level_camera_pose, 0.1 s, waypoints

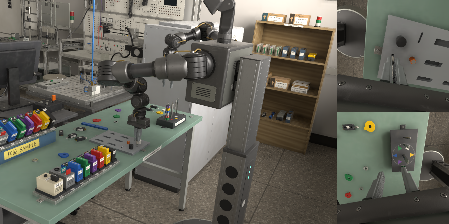R 44 518 2114, 0 100 0, 96 0 -28, 39. L -97 703 1649, 0 100 0, -89 0 46, 5. Base. Camera 761, 3 31 95, 100 -9 0
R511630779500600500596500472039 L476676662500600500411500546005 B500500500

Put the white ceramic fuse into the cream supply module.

L472654657500600500411500546000
